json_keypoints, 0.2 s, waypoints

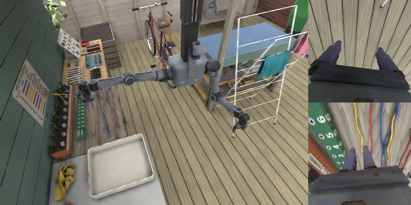R 195 -931 892, 14 -9 -99, -9 99 -10, 22. L 494 392 442, 0 0 -100, 0 100 0, 94. Base. Camera 1296 -500 1976, -67 7 -74, 20 98 -9
{"right": {"points": [177.9, -921.0, 1010.6, 196.7, -952.1, 894.4, 193.1, -910.9, 890.2]}, "left": {"points": [494.4, 391.8, 561.8, 494.5, 448.8, 441.8, 494.5, 334.8, 441.8]}, "base": [0.0, 0.0, 0.000]}

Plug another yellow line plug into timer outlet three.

{"right": {"points": [177.7, -921.0, 1010.6, 196.5, -952.4, 894.4, 192.9, -911.1, 890.2]}, "left": {"points": [494.4, 392.0, 562.1, 494.4, 449.0, 442.1, 494.4, 335.0, 442.1]}, "base": [0.6, 0.0, 0.000]}
